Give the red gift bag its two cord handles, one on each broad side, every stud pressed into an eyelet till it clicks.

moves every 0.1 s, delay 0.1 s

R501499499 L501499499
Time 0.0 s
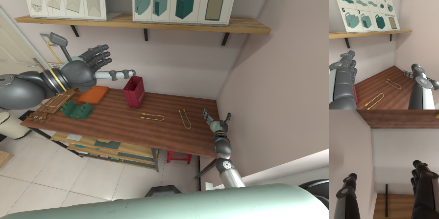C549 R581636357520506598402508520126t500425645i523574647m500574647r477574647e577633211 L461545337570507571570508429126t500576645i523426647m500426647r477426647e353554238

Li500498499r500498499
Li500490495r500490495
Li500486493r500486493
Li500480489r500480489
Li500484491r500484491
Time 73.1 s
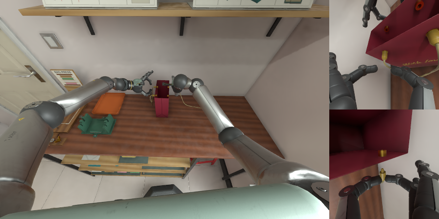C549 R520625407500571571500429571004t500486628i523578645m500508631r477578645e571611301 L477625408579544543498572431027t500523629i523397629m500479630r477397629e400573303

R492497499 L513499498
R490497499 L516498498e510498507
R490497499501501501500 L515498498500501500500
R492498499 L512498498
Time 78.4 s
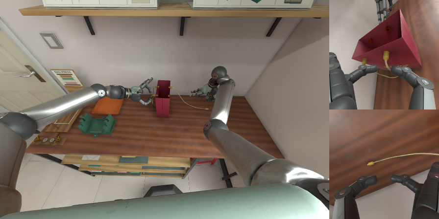C549 R572639392497599516405492530026t500477629i523603629m500521631r477600631e555606307 L478625387578547540498567426027t500523629i523397629m500479631r477397629e383573292

R500499498502450493500e503499501
R500498498502449492500e503500500
R500499498501450492500e504500500
R500499499501449492500e504499501
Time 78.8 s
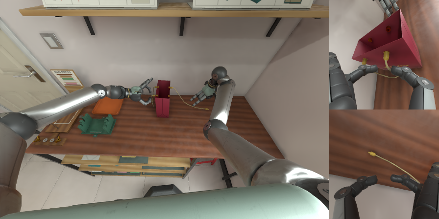C549 R571639392497599516410504457026t500477629i523603629m500521631r477600631e554606307 L478625387578547540498567426027t500523629i523397629m500479631r477397629e383573292

R500499499502450493500e504498502
R500498499502453493500e503499501
R502500499500461494500
R512507500494473497500
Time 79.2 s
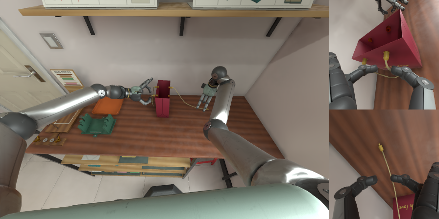C549 R571639392497599516461513409026t500477629i523603629m500521631r477600631e554606307 L478625387578547540498567426027t500523629i523397629m500479631r477397629e383573292

R523515502488484498500
R525524501486489498500
R521529498487491498500
R515526495492495499500
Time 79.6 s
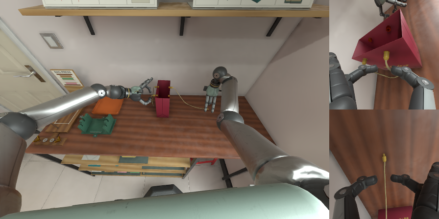C549 R580648393498600497485497401026t500477629i523603629m500521631r477600631e567597312 L478625387578547540498567426027t500523629i523397629m500479631r477397629e383573292

R509518495
R503508497
R500501498
hold
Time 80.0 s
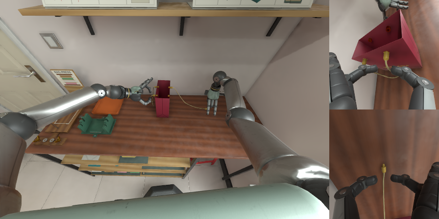C549 R584655392499600493488493401026t500477629i523603629m500521631r477600631e576593313 L478625387578547540498567426027t500523629i523397629m500479631r477397629e383573292

hold
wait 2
R498498497
hold
R498498497
